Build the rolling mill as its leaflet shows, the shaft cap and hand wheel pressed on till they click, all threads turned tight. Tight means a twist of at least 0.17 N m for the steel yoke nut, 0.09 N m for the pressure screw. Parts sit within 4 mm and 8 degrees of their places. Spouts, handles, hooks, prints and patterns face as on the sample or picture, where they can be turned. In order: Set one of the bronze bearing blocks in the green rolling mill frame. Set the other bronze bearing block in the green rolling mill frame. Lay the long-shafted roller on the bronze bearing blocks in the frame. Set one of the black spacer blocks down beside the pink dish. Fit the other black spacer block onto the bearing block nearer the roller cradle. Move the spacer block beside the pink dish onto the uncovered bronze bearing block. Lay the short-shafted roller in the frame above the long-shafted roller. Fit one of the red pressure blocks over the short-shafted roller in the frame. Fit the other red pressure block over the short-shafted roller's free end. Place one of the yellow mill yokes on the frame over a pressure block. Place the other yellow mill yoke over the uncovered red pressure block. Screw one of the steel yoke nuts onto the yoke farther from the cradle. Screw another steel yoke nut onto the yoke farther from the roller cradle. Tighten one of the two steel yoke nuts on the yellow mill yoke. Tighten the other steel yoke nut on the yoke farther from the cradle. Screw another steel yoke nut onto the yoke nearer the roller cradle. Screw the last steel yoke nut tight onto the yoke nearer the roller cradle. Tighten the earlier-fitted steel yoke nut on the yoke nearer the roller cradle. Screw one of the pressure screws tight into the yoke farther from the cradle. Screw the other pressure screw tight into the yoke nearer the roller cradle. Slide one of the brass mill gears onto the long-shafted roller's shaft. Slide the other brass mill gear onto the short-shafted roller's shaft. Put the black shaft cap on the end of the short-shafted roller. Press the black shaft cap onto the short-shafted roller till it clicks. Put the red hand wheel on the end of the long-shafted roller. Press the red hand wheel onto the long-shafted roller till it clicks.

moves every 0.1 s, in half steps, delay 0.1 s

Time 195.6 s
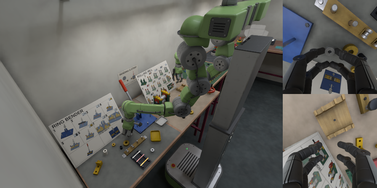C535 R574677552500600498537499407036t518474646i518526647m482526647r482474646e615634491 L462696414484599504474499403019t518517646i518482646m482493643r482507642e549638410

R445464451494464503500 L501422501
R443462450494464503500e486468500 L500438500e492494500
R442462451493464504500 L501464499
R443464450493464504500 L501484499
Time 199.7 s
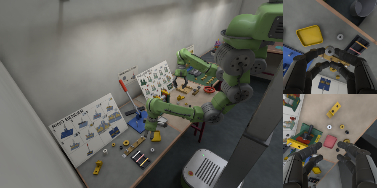C535 R567657495496599485597500474036t518474646i518526647m482526647r482474646e635620472 L499681395485599504474499404019t518517646i518482646m482493643r482507643e584635390

L512488522501486499500
L517482538501476499500
L520480552500468497500
L522478559501464496500
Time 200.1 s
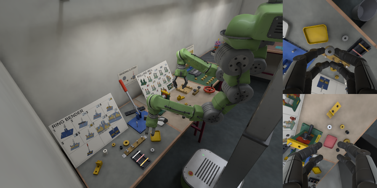C535 R567657495496599485597500474036t518474646i518526647m482526647r482474646e635620472 L501678401485599502487500401019t518517646i518482646m482493643r482507643e585635390

L522478561501462496500
L522478561503462497500
L522476561501462499500
L523476560501462499500
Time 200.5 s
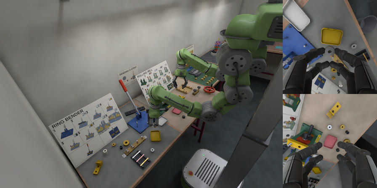C535 R567657495496599485597500474036t518474646i518526647m482526647r482474646e635620472 L506674414487599499514500401019t518517646i518482646m482493643r482507643e584635392

L523478560500462497500
L522478559500462497500
L521478560501464499500
L522480561501464499500
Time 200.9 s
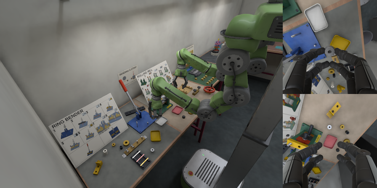C535 R567657495496599485597500474036t518474646i518526647m482526647r482474646e635620472 L510669427489599495542500409019t518517646i518482646m482493643r482507643e581633395

Re499502501 L522478561501462499500e481480523
L523478560500462500500
L522480559500462500500
L523482560500462500500
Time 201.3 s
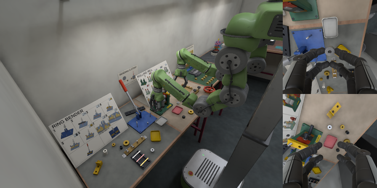C535 R567657495496599485597500474036t518474646i518526647m482526647r482474646e635620472 L515665440491599492565499424019t518517646i518482646m482493643r482507643e577630399

L522480561500462500500
L522480561499464501500
L522482559499462501500
L522484559499462501500
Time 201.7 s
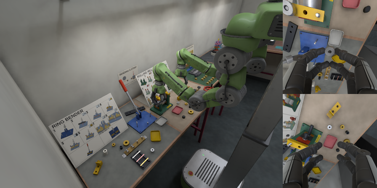C535 R567657495496599485597500474036t518474646i518526647m482526647r482474646e635620472 L519662453494599488584499445019t518517646i518482646m482493643r482507643e574626407

L522486559499462501500
L522492559499464501500
L520498554499466501500
L516506539500474503500
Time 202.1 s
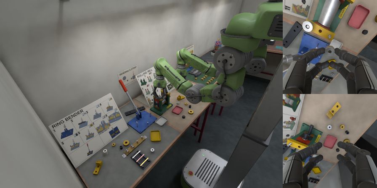C535 R567657495496599485597500474036t518474646i518526647m482526647r482474646e635620472 L523660466496599485595499470019t518517646i518482646m482493643r482507643e571619415

L511512524500484503500
L506510508
hold
L501498499
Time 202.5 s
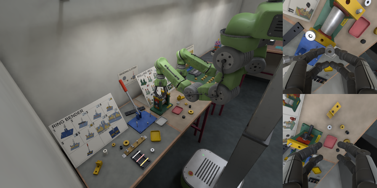C535 R567657495496599485597500474036t518474646i518526647m482526647r482474646e635620472 L525662471497599484598500480019t518517646i518482646m482493643r482507643e570620419

L501498499
L501498499501498499500t500490497i500516494m500504498r500496498
L503500500501492499500t500485494i500522490m500510495r500490495
L504500498500486500500i500523490m500511495r500490495
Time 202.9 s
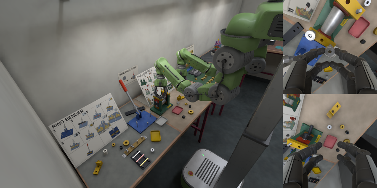C535 R567657495496599485597500474036t518474646i518526647m482526647r482474646e635620472 L525662471497599484598500482019t518517646i518482646m482493642r482506642e570620419

L506502497500478500500t500483493i500523490m500511495r500489495
L508504497501472501500m500511495
L508510497500468500500
L507516498500470500500
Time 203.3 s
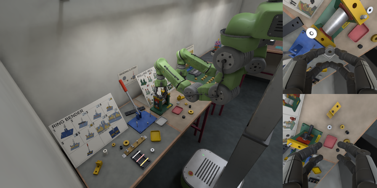C535 R567657495496599485597500474036t518474646i518526647m482526647r482474646e635620472 L526663471500599484600500499018t518516646i518483645m482494642r482505642e569620419

L504514498500476500500
L504510498
L499504499500528500500
L491500497501568501500
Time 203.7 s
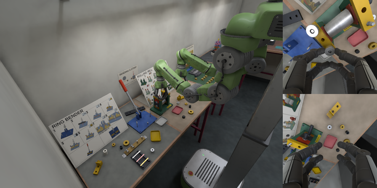C535 R567657495496599485597500474036t518474646i518526647m482526647r482474646e635620472 L527666471502599484599500510018t518516646i518482646m482494642r482505642e569622419

L490500499501594501500
L487500502500606500500
L487500505500610500500e511498488
Re499500501 L489500506500612500500e512496484
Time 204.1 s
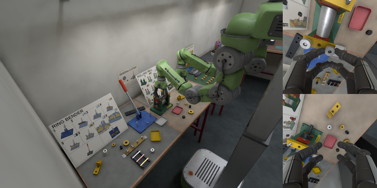C535 R567657495496599485597500474036t518474646i518526647m482526647r482474646e635620472 L524666471492599487583500444018t518516646i518482646m482494642r482505642e571623417

L490500510501610501500
L492500512501610501500
L496500513501610501500
L499500513500610503500
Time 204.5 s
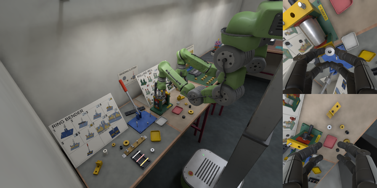C535 R567657495496599485597500474036t518474646i518526647m482526647r482474646e635620472 L522666474485599498516501401018t518516646i518482646m482494642r482505642e574623414

L502500513500610503500
L503500514500610500500
L508500512500610500500
L510500510501610501500
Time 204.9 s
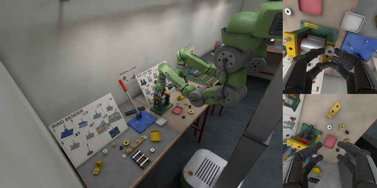C535 R567657495496599485597500474036t518474646i518526647m482526647r482474646e635620472 L522666477488599510439500421018t518516646i518482646m482494642r482505642e575622411

L512500508501610501500
L513500507500610500500
L514500502500610500500
L516500501500610500500
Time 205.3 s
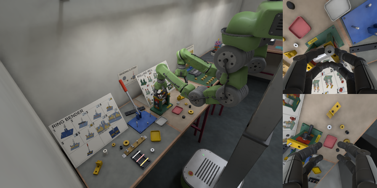C535 R567657495496599485597500474036t518474646i518526647m482526647r482474646e635620472 L525666479499599516401500489018t518516646i518482646m482494642r482505642e574621410

L515500498500612500500
L515500495500612500500
L514500491501610501500
L512500490501610501500
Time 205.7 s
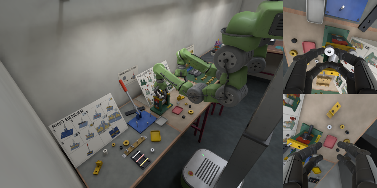C535 R567657495496599485597500474036t518474646i518526647m482526647r482474646e635620472 L529666478510599512424500565018t518515646i518482646m482494642r482505642e571616412

L509500487500612500500
L508498486500612500500
L504498484500612500500
L501500484500610500500
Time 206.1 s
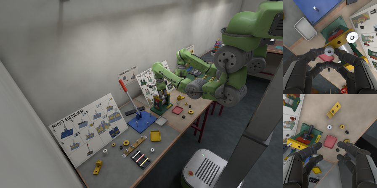C535 R567657495496599485597500474036t518474646i518526647m482526647r482474646e635620472 L530666475516599502495499600018t518515646i518482646m482494642r482505642e570611414

L498500485500610500500
L497498486499610501500
L492498488499612501500
L491500489500610500500
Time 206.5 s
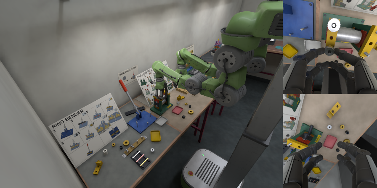C535 R567657495496599485597500474036t518474646i518526647m482526647r482474646e635620472 L529666472511599489569500572018t518515646i518482646m482494642r482505642e569604417

L490498490500602500500
L490498493500588500500e506498500
L494500497500554500500
hold
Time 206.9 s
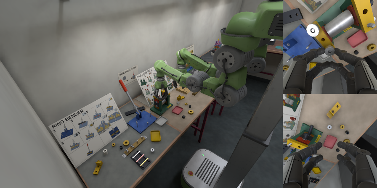C535 R567657495496599485597500474036t518474646i518526647m482526647r482474646e635620472 L527666470502599484599500511018t518516646i518482646m482494642r482505642e570601417

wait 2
Lt500492497i500513496m500506498r500495498
Lt500499500i500501500m500501500r500499500
Lt500501500i500499500m500499500r500501500
Lt500501500i500498500m500499500r500502500
Lt500502500i500498500m500498500
Lt500502500i500498500m500497500r500502500
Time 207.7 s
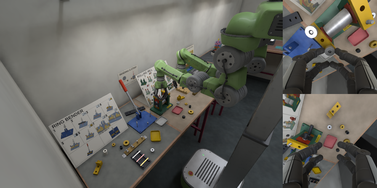C535 R567657495496599485597500474036t518474646i518526647m482526647r482474646e635620472 L527666471502599484600500508023t518518647i518480646m482492643r482507643e570602417

Lt500505500i500495500m500490502r500510502
Lt500504500i500497500m500489503r500512503
Li500499500m500490503r500511503
Li500501500m500493502r500507502
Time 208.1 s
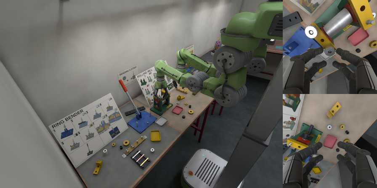C535 R567657495496599485597500474036t518474646i518526647m482526647r482474646e635620472 L527666471502599484600500508031t518523647i518476646m482483645r482517645e570602417

L504498498500482500500r500504501
L506498500500446500500
L509498503500416500500r500502500
L512498505500400500500m500499500
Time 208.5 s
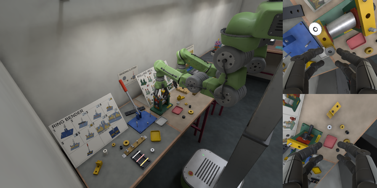C535 R567657495496599485597500474036t518474646i518526647m482526647r482474646e635620472 L527666471506599485594500534030t518523647i518477646m482478647r482522646e570602418

L513498507500394500500
L512498508500392500500
L509500511500390500500
L508500512500390500500
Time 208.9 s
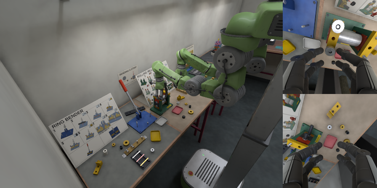C535 R567657495496599485597500474036t518474646i518526647m482526647r482474646e635620472 L530666473514599493543500590030t518523647i518477646m482477647r482523646e569607417

L503500511500390500500
L499498513500390500500
L493498510500392500500
L490498505500392500500
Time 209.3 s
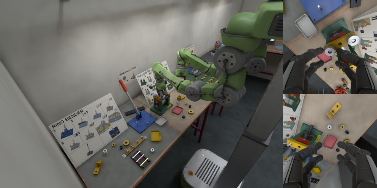C535 R567657495496599485597500474036t518474646i518526647m482526647r482474646e635620472 L530666476515599506465500594030t518523647i518477646m482477647r482523646e570614414

L487500499501390499500
L488500495501390499500
L491498495500390500500
L496498496499390499500
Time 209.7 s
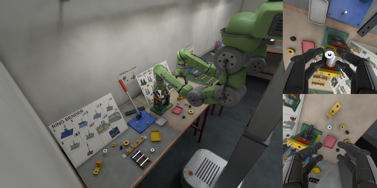C535 R567657495496599485597500474036t518474646i518526647m482526647r482474646e635620472 L527666476507599516408500540030t518523647i518477646m482477647r482523646e572621411

L499500499499390499500
L499500499500390500500
L499498499500390500500
L497498497500390500500
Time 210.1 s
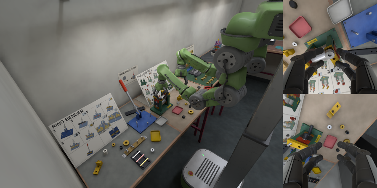C535 R567657495496599485597500474036t518474646i518526647m482526647r482474646e635620472 L525666476494599515408500461030t518523647i518477646m482477647r482523646e575626409

L497498497500390500500
L500498497500392500500
L501500496499392499500
L501498496501390499500
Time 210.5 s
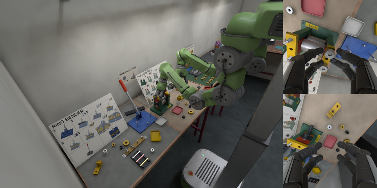C535 R567657495496599485597500474036t518474646i518526647m482526647r482474646e635620472 L524666475485599506464500407030t518523647i518477646m482477647r482523646e576628410

L500498494500390500500
L500498492500390500500
L498500490500392500500
L498500487500392500500
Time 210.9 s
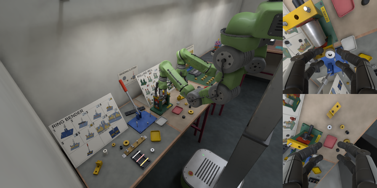C535 R567657495496599485597500474036t518474646i518526647m482526647r482474646e635620472 L524666474486599494543500410030t518523647i518477646m482477647r482523646e574627415

L501498484500392500500
L506498484500390500500
L511498488500396500500
L511498494500404500500
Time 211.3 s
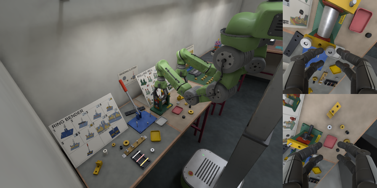C535 R567657495496599485597500474036t518474646i518526647m482526647r482474646e635620472 L525666471495599485595500468030t518523647i518477646m482477647r482523646e570626419

L511498497500430500500
L507498498500466500500
hold
hold
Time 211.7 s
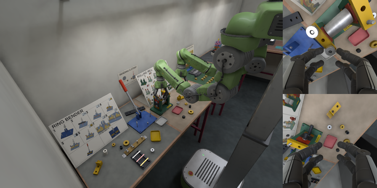C535 R567657495496599485597500474036t518474646i518526647m482526647r482474646e635620472 L526666470501599484600500509030t518523647i518477646m482477647r482523646e569622419

hold
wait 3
L503498497
hold
hold
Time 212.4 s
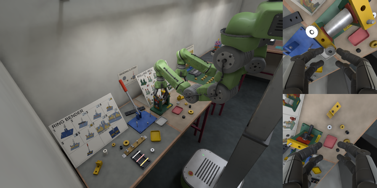C535 R567657495496599485597500474036t518474646i518526647m482526647r482474646e635620472 L526666470501599484600500508030t518523647i518477646m482477647r482523646e569622419

hold
L501498501t501494500i500505500m500505500r500495500
Li500510500r500490500
Lt500494500m500505500r500494500
Lt500499500i500501500m500505500r500495500
Li500499499m500505500r500497500
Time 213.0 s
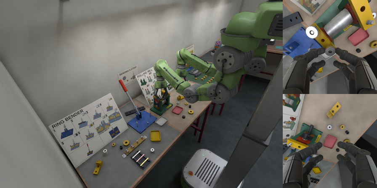C535 R567657495496599485597500474036t518474646i518526647m482526647r482474646e635620472 L526666471501599484600500508021t519519647i518482647m482482647r482516646e569622419

L501500499500506500500t500492497i500511496m500509497r500491497
L496500499500536500500t500479490i500530486m500525487r500475487
L492498500500570500500t500469483i500543474m500536476r500463475
L490498502500594500500t500469483m500529480r500471479
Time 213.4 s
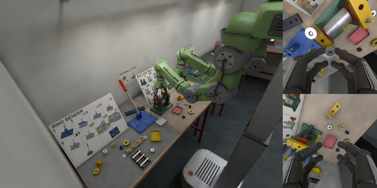C535 R567657495496599485597500474036t518474646i518526647m482526647r482474646e635620472 L526666471500599484600500498018t518517647i518483646m482493643r482506643e569622419

L489498503501604501500t500470484i500540476m500526483r500474483
L489498506501608501500t500471485i500539477m500525484r500475484
L490498510500610500500t500472486i500538478m500525485r500476485
L492498512500610500500m500524485
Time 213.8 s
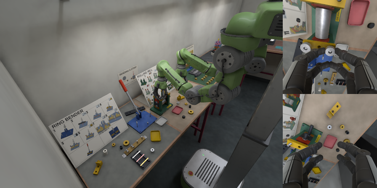C535 R567657495496599485597500474036t518474646i518526647m482526647r482474646e635620472 L523666472489599489572500431017t519517646i518484646m482494642r482504641e572624417

L495498512500608500500i500537479
L499498513501608501500
L501498514501608501500t500473486m500523486r500477486
L503498514500608500500
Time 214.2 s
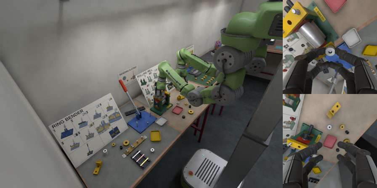C535 R567657495496599485597500474036t518474646i518526647m482526647r482474646e635620472 L522666475484599500500500400017t519517646i518484646m482494642r482504642e574624413

L505498513500608500500i500536480
L509498511500610500500
L510498510501610501500
L513498507503610500500
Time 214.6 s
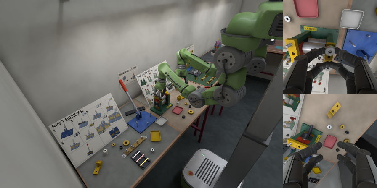C535 R567657495496599485597500474036t518474646i518526647m482526647r482474646e635620472 L523666478489599511428500430017t519517646i518484646m482494642r482504642e574624411

L514498505501608499500
L514498502500608500500
L516498501500610500500
L515498498500610500500
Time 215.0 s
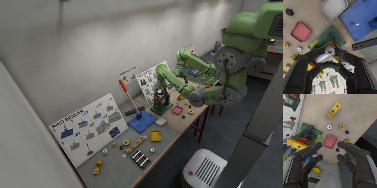C535 R567657495496599485597500474036t518474646i518526647m482526647r482474646e635620472 L526666479501599516400500503017t519516646i518483646m482494642r482504642e573622410

L514498494500610500500t499474487i501537479
L512498492500610500500i501537479
L511498491500610500500t499475488i501537480m500522487
L509498487500610500500i501537480r500478487
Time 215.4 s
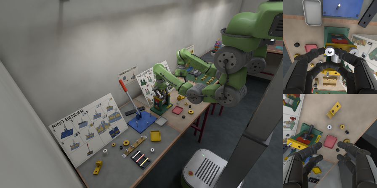C535 R567657495496599485597500474036t518474646i518526647m482526647r482474646e635620472 L529666478512599511433500574017t519516646i518483646m482494642r482504642e571617413

L507498487501610501500t500476488i501537480
L504498487500610500500
L502498486500610500500i501536481m500521488r500479488
L499498486500610500500
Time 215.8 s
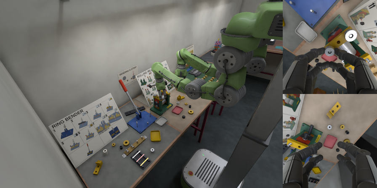C535 R567657495496599485597500474036t518474646i518526647m482526647r482474646e635620472 L530666475516599499507500600017t518516646i518483646m482494642r482504642e569610416

L495498487500610500500t500477489i501535481
L492498488500610500500
L491498489501608501500
L491500492501600501500i501534482m500520489r500480489
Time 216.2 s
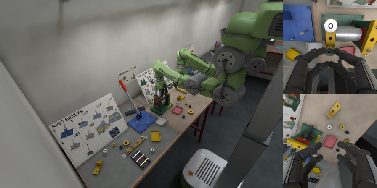C535 R567657495496599485597500474036t518474646i518526647m482526647r482474646e635620472 L529666472511599488577499564017t518516646i518483646m482494642r482504642e569604418

L491498495500586500500i501534482
Re499502501 L494498497500552500500t500477489i501533483m500519489r500481489e502482504
L499500499500520500500i501533483
hold
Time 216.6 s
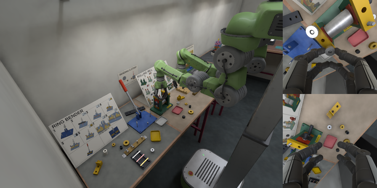C535 R567657495496599485597500474036t518474646i518526647m482526647r482474646e635620472 L526666471502599485600500509017t519516646i518483646m482494642r482504642e570601418

Lt500478490i501532484m500519490r500482490
Lt500483493i501525489m500514493r500486493
Lt500494498i500509497m500505498r500495498
Lt500501500i500499500m500499500r500501500
Li500499500
Lt500501500i500498500m500499500r500501500
Lt500502500i500498500m500498500r500502500
Lt500505500i500495500m500492501r500508501
Lt500505499m500490502r500512502
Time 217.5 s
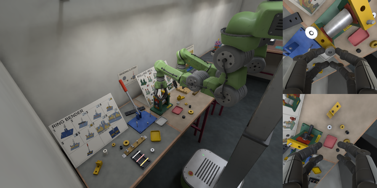C535 R567657495496599485597500474036t518474646i518526647m482526647r482474646e635620472 L526667471502599485600500508023t519519647i518480647m482491643r482507643e570600417

Lt500502500i500498500m500490503r500512503
Lm500492502r500509502
L501498499500494500500r500506501
L507498498500462500500r500504501
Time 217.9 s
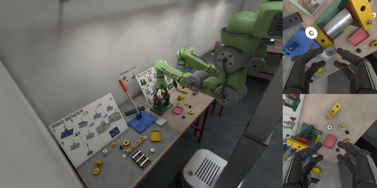C535 R567657495496599485597500474036t518474646i518526647m482526647r482474646e635620472 L526667471502599485600500508031t519523647i518477647m482480646r482519646e570600417

L511498502500428500500
L513498504500404500500m500499501
L513498507500392500500
L513498509500388500500
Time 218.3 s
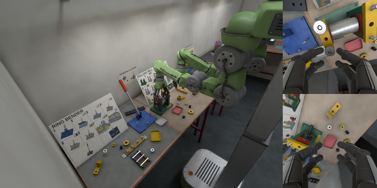C535 R567657495496599485597500474036t518474646i518526647m482526647r482474646e635620472 L528666471508599487586500551030t519523647i518477647m482478646r482523647e569602418

L512498511500388500500
L506500511500388500500
L505500513501386499500
L499498513500386500500
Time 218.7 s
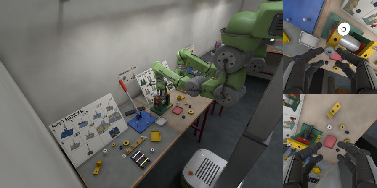C535 R567657495496599485597500474036t518474646i518526647m482526647r482474646e635620472 L530666474515599497521500598030t519523647i518477647m482477647r482523647e569609416

L496498510500388500500
L492498506500388500500
L487500502500386497500
L487500496500386500500
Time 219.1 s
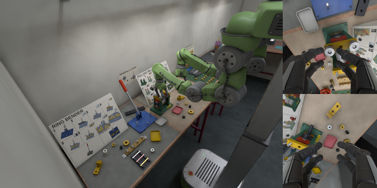C535 R567657495496599485597500474036t518474646i518526647m482526647r482474646e635620472 L529666477513599510442500582030t519523647i518477647m482477647r482523647e571616413

L491500495500388500500
L496500496500388500500
L497498497500386500500
L499498499500386500500
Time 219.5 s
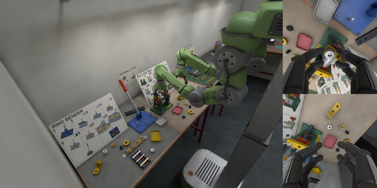C535 R567657495496599485597500474036t518474646i518526647m482526647r482474646e635620472 L526666477502599516401500512030t519523647i518477647m482477647r482523647e574622409

L499498499500388497500
L497500497500388497500
L498500496500386500500
L500498494500386500500
